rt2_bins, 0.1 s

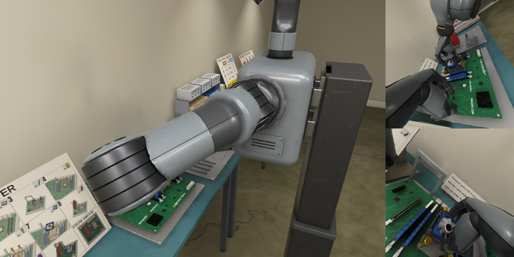R 472 -22 79, 0 -1 -100, 100 -2 1, 52, tips 17 12 124, 27 81 125, 6 81 124, -14 43 57. L 432 174 119, 0 0 -100, -46 89 0, 20, tips 17 -29 124, 25 -65 124, 6 -65 125, -13 -41 66. Base. Camera -33 741 702, 37 -83 -43, -91 -41 0

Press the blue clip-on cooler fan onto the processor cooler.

0 128 128 125 128 128 128 156 128 128 128 128 128 128 128 128 128 128 128 128 128 128 128 128 128 128 203 128 128 128 128 128 128 128 128 128 128 128 128 128 128 128
